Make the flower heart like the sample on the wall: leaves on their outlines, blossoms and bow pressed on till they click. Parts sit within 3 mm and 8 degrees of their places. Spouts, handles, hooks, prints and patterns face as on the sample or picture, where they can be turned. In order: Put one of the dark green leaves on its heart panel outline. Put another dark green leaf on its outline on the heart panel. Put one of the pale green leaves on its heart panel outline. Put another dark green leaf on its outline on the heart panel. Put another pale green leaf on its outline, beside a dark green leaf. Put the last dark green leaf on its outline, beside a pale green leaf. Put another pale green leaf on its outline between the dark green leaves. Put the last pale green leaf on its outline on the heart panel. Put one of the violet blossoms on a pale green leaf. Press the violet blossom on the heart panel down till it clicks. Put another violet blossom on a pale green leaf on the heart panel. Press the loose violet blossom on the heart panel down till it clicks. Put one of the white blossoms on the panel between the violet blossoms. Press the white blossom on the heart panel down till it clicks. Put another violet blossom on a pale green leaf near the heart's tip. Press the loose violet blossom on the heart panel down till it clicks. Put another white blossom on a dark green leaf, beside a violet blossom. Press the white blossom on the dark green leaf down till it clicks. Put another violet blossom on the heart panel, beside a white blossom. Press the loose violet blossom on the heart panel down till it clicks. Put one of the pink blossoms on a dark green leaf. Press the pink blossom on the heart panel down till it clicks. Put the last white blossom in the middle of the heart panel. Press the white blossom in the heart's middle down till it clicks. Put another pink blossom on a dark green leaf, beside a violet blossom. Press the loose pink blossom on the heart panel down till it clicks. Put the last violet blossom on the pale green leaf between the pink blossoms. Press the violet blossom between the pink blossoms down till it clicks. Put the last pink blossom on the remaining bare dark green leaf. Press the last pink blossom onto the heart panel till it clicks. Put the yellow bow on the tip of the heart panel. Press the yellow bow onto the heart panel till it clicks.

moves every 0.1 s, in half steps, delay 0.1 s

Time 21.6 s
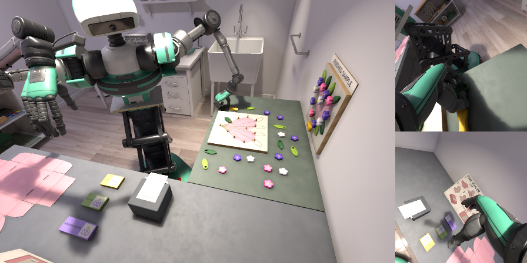C540 R406566355501600500519500402096t515488623i521606624m504606625r487607622l472604602e324552396 L530665504509600498599491486012t517473606i518437608m506457573r490460566l479461559e514547528

Lm500500497r500500497
L500498500m500500497r500500497l501499498
L501492496502498499500m500500497l501500498
L505482484502496499500m500500497r500500497l500500498
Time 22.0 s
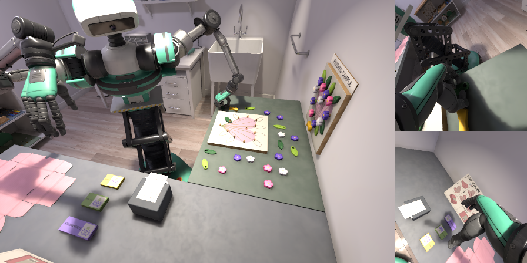C540 R406566355501600500519500402096t515488623i521606624m504606625r487607622l472604602e324552396 L530665504509600498599491486011t517472607i518436608m506457569r490460562l479460556e514547528

L514470460500492500500m500500497r500500497l500500498
L522460436499488503500
L526452418499484503500m500500497r500499497l500499498
L528446411500482500500
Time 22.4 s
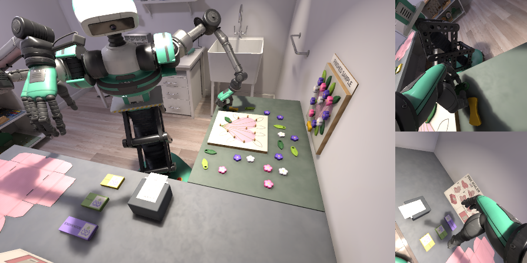C540 R406566355501600500519500402096t515488623i521606624m504606625r487607622l472604602e324552396 L533658495508600499599492492010t517472607i518436608m506457566r490460559l479460553e515547527

L530448411500482500500
L530454411500482500500m500499498r500499499l500499499
L531470408500482500500
L531488408500482500500
